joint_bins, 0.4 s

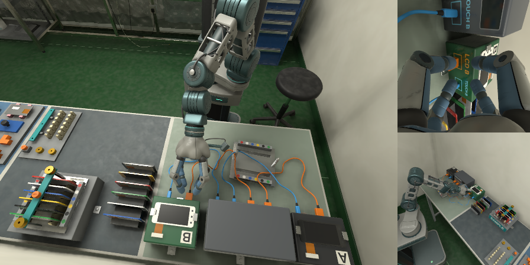R joints -70 87 19 114 -23 1 25, 656 129 91, 75 18 -63, 60 -59 55, 41, tips 0 -30 157, 30 0 158, 0 30 158, -30 0 157. Torso joints 519. Base. Camera 822 217 689, -51 -18 -84, -34 94 0

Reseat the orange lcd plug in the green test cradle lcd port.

129 126 133 127 128 125 127 65 128 128 128 128 128 128 128 128 128 128 128 128 128 128 128 128
